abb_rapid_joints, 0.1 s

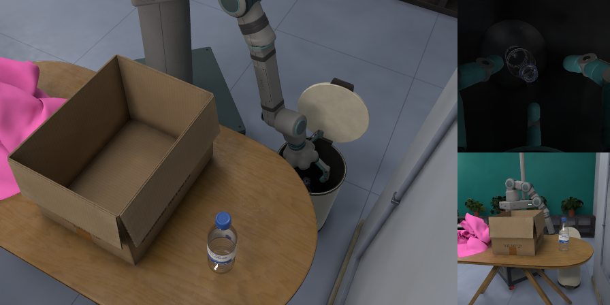R joints -37 104 28 31 -82 -7 128, 490 384 258, 18 29 -94, 98 -15 15, 96, tips 0 -59 179, 50 29 179, -50 29 179. Camera 1235 -194 1582, -56 20 -80, 30 95 4
MoveAbsJ [-37.0,103.6,28.0,30.6,-82.4,-6.9,127.8], vmax, fine, tool0;
g_MoveTo 96.3;
Set_thumb [0.0,-58.9,178.8];
Set_index [49.7,28.7,178.9];
Set_middle [-49.6,29.0,178.5];

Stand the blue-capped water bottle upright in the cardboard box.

MoveAbsJ [-38.3,94.0,35.3,34.0,-72.5,-6.6,119.1], vmax, fine, tool0;
g_MoveTo 105.8;
Set_thumb [0.0,-62.7,178.7];
Set_index [54.2,31.4,178.7];
Set_middle [-54.3,31.3,178.4];
